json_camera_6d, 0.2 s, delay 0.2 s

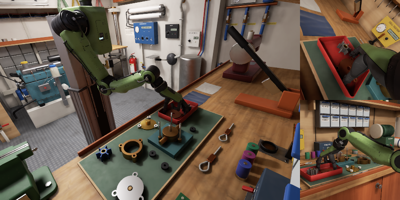R 121 58 741, 5 89 45, 97 6 -23, 91, tips 14 -4 125, 24 101 126, 7 104 126, -10 40 65. Camera 1347, -6 -87 -48
{"arm": {"position": [0.121, 0.058, 0.741], "rotation": [0.226, -0.447, 0.866, 0.973, 0.056, -0.225], "gripper": 0.091, "thumb": [0.014, -0.004, 0.125], "index": [0.024, 0.101, 0.126], "middle": [0.007, 0.104, 0.126], "ring": [-0.010, 0.040, 0.065]}}

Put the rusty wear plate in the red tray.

{"arm": {"position": [0.121, 0.057, 0.740], "rotation": [0.224, -0.450, 0.864, 0.973, 0.056, -0.223], "gripper": 0.083, "thumb": [0.015, -0.008, 0.124], "index": [0.024, 0.101, 0.125], "middle": [0.007, 0.102, 0.125], "ring": [-0.010, 0.040, 0.066]}}
